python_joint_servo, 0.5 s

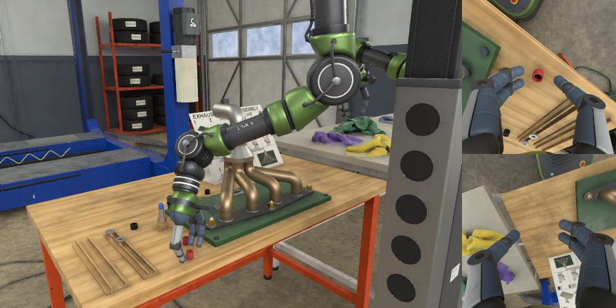R joints 3 -24 132 -42 -109 -96, 290 -299 282, 0 0 -100, 18 98 0, 62, tips 0 -40 145, 12 39 146, -12 39 147. L joints 44 -13 82 -38 -65 -88, 240 440 30, 5 -8 -100, -50 86 -9, 47, tips 0 33 146, 12 -31 147, -12 -32 147. Torso joints 791. Base. Camera -403 813 453, 76 -60 -25, -62 -78 -1
right.servo_j([0.045, -0.410, 2.303, -0.734, -1.902, -1.683])
right.gripper.move(0.062)
right.move_thumb(0.000, -0.040, 0.145)
right.move_index(0.012, 0.039, 0.146)
right.move_middle(-0.012, 0.039, 0.147)
left.servo_j([0.760, -0.234, 1.430, -0.661, -1.131, -1.529])
left.gripper.move(0.047)
left.move_thumb(0.000, 0.033, 0.146)
left.move_index(0.012, -0.031, 0.147)
left.move_middle(-0.012, -0.032, 0.147)
torso.move(0.791)
base.move(0.000, 0.000, 0.000)

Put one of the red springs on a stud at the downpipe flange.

right.move_index(0.012, 0.039, 0.147)
left.servo_j([0.760, -0.219, 1.380, -0.672, -1.101, -1.505])
left.gripper.move(0.028)
left.move_thumb(0.000, 0.022, 0.146)
left.move_index(0.012, -0.022, 0.147)
left.move_middle(-0.012, -0.022, 0.147)
